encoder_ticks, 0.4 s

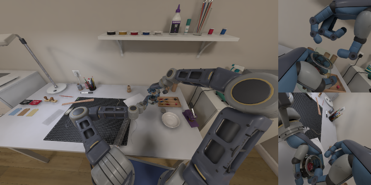R joints 40 31 64 104 3 38 -57, 662 24 240, 0 0 -100, 35 94 0, 20, tips 13 17 91, 14 62 92, 5 37 61, -8 34 54. L joints 63 93 85 140 1 -45 -13, 669 -4 196, 35 -92 -16, -94 -34 -6, 19, tips 12 -20 102, 17 -55 103, 4 -48 103, -10 -54 100. Torso joints 438. Camera 145 18 698, 74 16 -65, 21 -98 0
2498,2401,2773,3232,2082,2475,1401,20,13,17,91,14,62,92,5,37,61,-8,34,54,2765,3111,3018,3641,2055,1534,1904,19,12,-20,102,17,-55,103,4,-48,103,-10,-54,100,438

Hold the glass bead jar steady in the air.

2512,2387,2784,3189,2091,2530,1401,20,13,16,91,14,63,92,5,37,62,-8,34,55,2764,3110,3018,3641,2056,1534,1904,4,15,-55,89,17,-46,101,4,-30,94,-10,-45,96,438
